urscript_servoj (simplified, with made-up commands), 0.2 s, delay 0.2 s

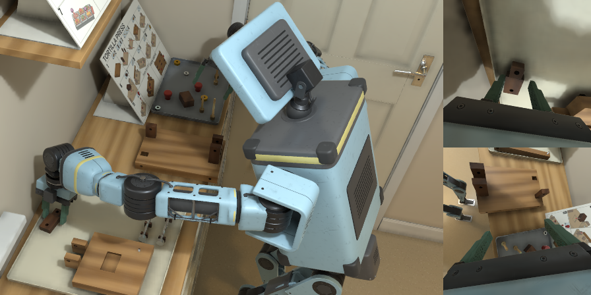R joints 82 61 -39 121 -84 84 -59, 455 -227 189, 21 50 -84, 88 28 39, 110. L joints 113 26 -106 42 -95 84 -68, 664 385 29, -2 31 -95, -100 -7 0, 49. Torso joints 429. Base. Camera -92 1142 1380, 23 -67 -71, -90 -42 10
right: servoj([1.4385, 1.0620, -0.6877, 2.1130, -1.4733, 1.4721, -1.0215])
right: rq_move(0)
left: servoj([1.9676, 0.4467, -1.8564, 0.7290, -1.6662, 1.4673, -1.1900])
left: rq_move(141)
set_torso([0.429])
set_base([0.000, 0.000, 0.0000])

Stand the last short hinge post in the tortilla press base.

right: servoj([1.4387, 1.0619, -0.6877, 2.1146, -1.4738, 1.4723, -1.0198])
left: servoj([1.9669, 0.4852, -1.8614, 0.8129, -1.6752, 1.4584, -1.1416])
set_base([0.000, 0.000, -0.0002])
